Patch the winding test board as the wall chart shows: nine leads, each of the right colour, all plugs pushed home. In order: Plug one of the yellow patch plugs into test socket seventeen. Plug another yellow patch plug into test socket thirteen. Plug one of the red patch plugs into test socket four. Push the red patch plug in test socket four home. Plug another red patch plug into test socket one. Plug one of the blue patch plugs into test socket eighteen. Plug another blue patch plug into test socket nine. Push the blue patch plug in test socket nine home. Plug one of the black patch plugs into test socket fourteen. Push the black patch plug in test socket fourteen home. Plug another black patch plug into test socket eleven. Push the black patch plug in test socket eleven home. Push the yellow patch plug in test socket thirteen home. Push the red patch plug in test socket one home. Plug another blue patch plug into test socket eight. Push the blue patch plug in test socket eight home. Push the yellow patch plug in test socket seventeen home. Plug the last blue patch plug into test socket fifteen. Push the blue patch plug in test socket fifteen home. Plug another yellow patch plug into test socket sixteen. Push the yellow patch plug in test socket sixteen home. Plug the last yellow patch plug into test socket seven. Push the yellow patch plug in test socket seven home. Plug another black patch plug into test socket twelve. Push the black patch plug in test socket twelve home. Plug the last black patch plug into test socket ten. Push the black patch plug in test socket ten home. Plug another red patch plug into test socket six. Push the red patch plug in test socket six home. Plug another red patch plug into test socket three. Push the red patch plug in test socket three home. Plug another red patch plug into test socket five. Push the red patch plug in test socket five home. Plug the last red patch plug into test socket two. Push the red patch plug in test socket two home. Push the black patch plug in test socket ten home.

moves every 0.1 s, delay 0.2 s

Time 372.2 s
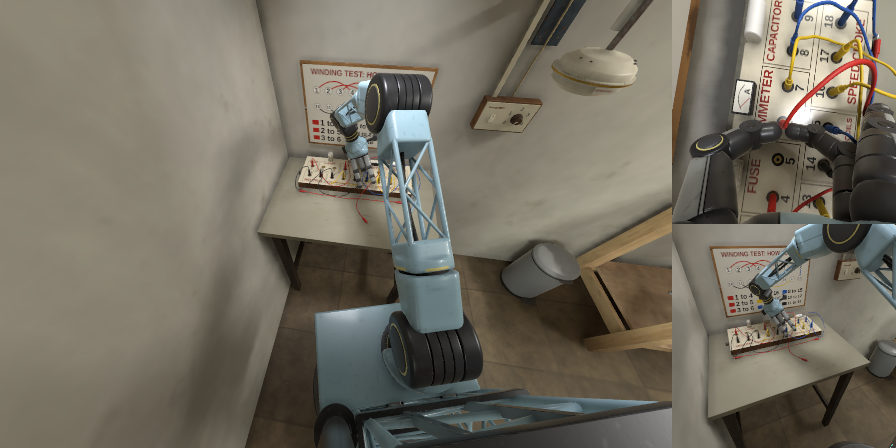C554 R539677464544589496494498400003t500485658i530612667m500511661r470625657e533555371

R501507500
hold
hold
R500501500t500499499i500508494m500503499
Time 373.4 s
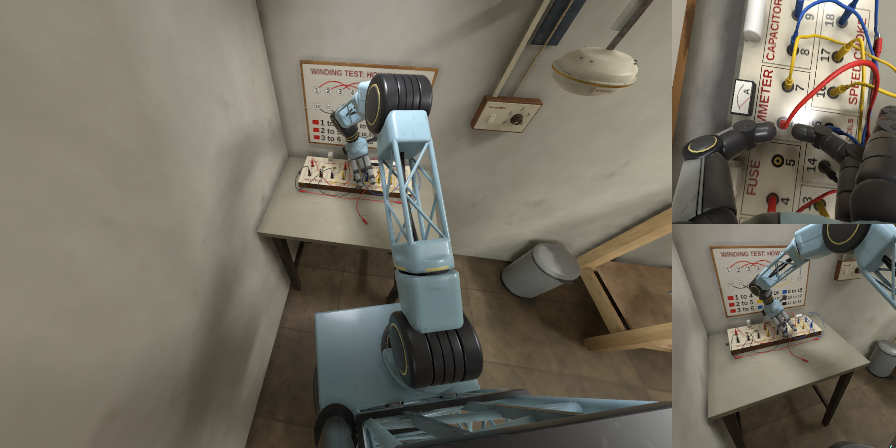C554 R539678463543590494496496400017t500479658i530623658m500519660r470625657e534555371

R503495500493496504500
R502495500493496504500
R502496499494497504500
R502498500
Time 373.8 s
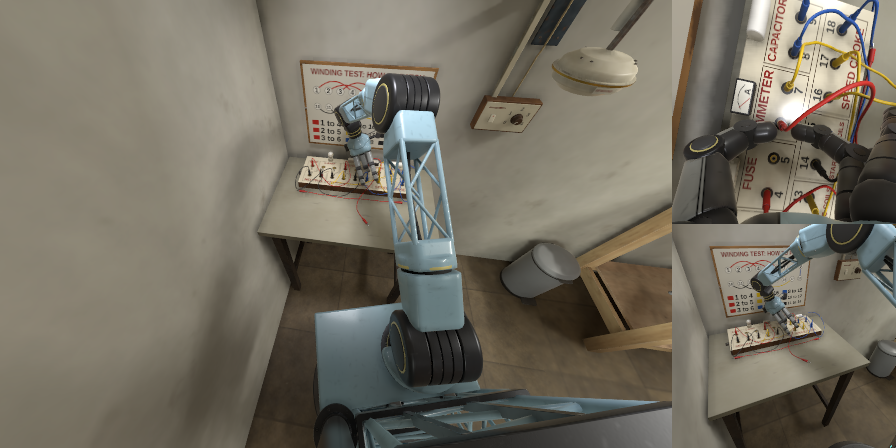C554 R539675463538592488501487401016t500479658i530624657m500519660r470625657e538557372

hold
hold
Rt500501500m500498500
Rt500504500m500495500
Rm500495500
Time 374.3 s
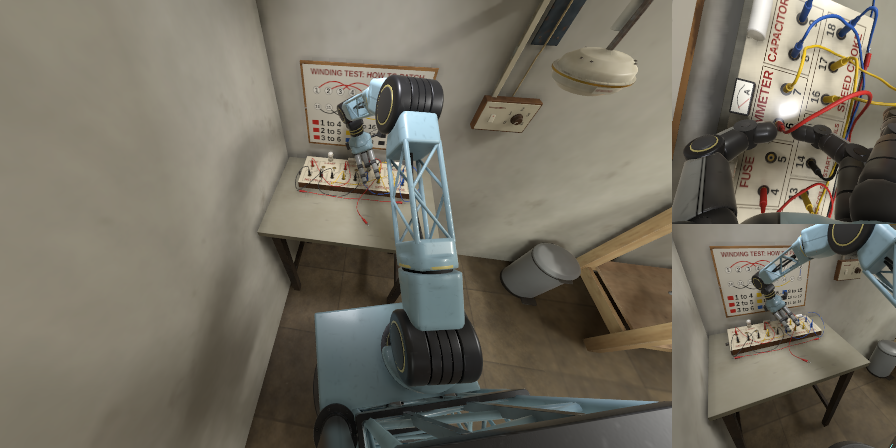C554 R540675463537592486503484401016t500479658i530624657m500518660r470625657e540558373

Rt500504500m500495500
Rt500504500m500495500
Rm500495500
Rt500499500m500495500
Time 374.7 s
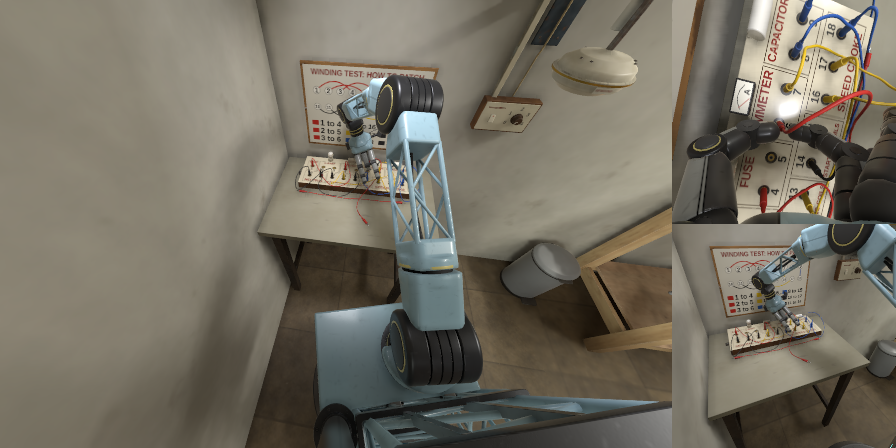C554 R540675463537592486503484401006t500484658i530624657m500513660r470625657e540558373

Rt500505497i500497502m500491495r500498502
Rt500511494i500493506m500483489r500495504
Rt500516491i500492506m500477484r500493506
Ri500492506r500492506
